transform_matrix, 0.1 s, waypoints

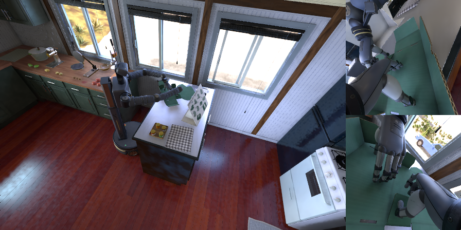R 704 5 20, 2 10 -99, 20 98 10, 26, tips 18 18 107, 16 75 107, 6 44 75, -10 40 66, -21 39 59. L 594 78 15, 3 -2 -100, -41 91 -3, 96, tips 16 11 123, 21 -106 124, 4 -106 125, -12 -107 122, -28 -104 102. Base. Camera 194 -1512 1327, 20 65 -73, 97 -25 4
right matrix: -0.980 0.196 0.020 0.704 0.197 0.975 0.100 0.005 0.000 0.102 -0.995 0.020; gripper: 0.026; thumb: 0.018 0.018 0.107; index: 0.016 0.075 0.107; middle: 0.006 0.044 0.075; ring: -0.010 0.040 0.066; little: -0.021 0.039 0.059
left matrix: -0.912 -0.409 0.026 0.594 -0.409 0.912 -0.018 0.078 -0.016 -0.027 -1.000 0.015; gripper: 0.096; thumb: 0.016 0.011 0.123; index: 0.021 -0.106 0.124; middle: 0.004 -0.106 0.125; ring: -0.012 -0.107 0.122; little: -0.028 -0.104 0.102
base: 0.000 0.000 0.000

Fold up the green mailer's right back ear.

right matrix: -0.980 0.196 0.022 0.706 0.197 0.974 0.107 0.009 0.000 0.110 -0.994 0.010; middle: 0.006 0.043 0.074; little: -0.021 0.039 0.060
left matrix: -0.916 -0.401 0.008 0.593 -0.401 0.916 -0.001 0.081 -0.007 -0.004 -1.000 0.003; gripper: 0.087; thumb: 0.016 0.008 0.124; middle: 0.006 -0.098 0.127
